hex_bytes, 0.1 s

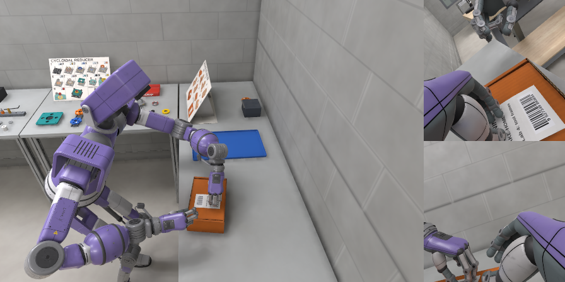R -83 930 721, 50 45 74, 86 -37 -35, 21, tips 15 29 125, 23 65 125, 7 65 126, -10 40 66. L 9 998 834, 0 100 0, 4 0 100, 15, tips 15 -31 124, 24 -61 125, 6 -62 125, -10 -40 66. Base. Camera 1093, 0 62 78, 100 0 0

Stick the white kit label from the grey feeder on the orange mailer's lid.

7DA83B780800800800C79800800800800800800800800800800800800800800800800800800D2C800800800800800800800800800800800800800800800
